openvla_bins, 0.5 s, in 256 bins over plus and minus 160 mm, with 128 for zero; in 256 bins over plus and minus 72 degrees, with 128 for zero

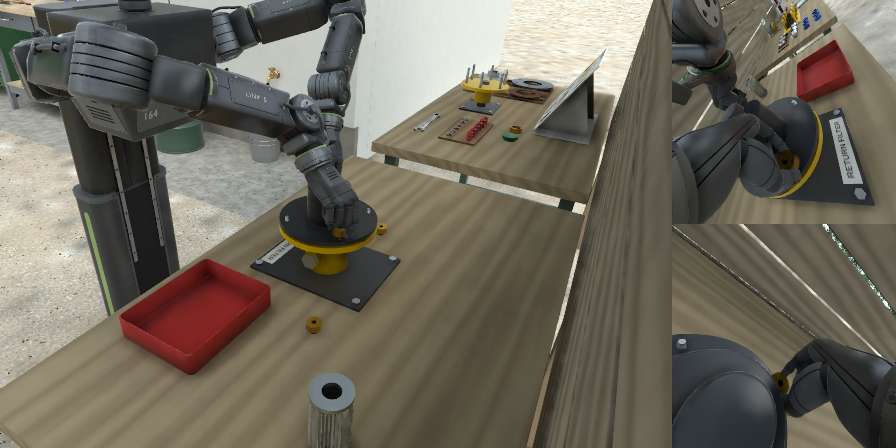R 5 7 836, -3 86 51, 73 37 -58, 11, tips 12 23 104, 13 58 105, 6 37 60, -9 34 53, -18 33 48. L -36 -74 971, -4 85 53, 2 -52 85, 12, tips 13 -23 104, 14 -57 105, 5 -36 59, -8 -34 53, -18 -33 48. Base. Camera 572, 4 -86 -51

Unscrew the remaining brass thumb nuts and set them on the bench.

127 129 127 132 50 82 0 128 128 128 128 127 128 128 128 125 128 128 126 128 128 126 128 129 126 131 50 81 0 128 127 127 128 131 127 128 128 125 128 128 126 128 128 126 128 128 128
